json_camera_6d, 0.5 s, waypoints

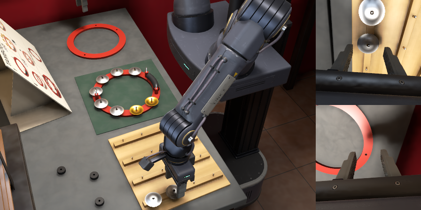R -305 -399 1619, -1 71 70, -56 -59 59, 44. L 46 211 1081, -1 71 70, -42 -64 64, 56. Camera 1766, 0 -71 -70
{"right": {"position": [-0.305, -0.399, 1.619], "rotation": [-0.829, 0.388, -0.402, -0.559, -0.586, 0.587], "gripper": 0.044}, "left": {"position": [0.046, 0.211, 1.081], "rotation": [-0.909, 0.286, -0.302, -0.416, -0.643, 0.643], "gripper": 0.056}}

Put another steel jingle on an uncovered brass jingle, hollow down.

{"right": {"position": [-0.305, -0.399, 1.619], "rotation": [-0.829, 0.388, -0.402, -0.559, -0.586, 0.587], "gripper": 0.044}, "left": {"position": [0.045, 0.232, 1.099], "rotation": [-0.909, 0.286, -0.304, -0.417, -0.638, 0.647], "gripper": 0.056}}
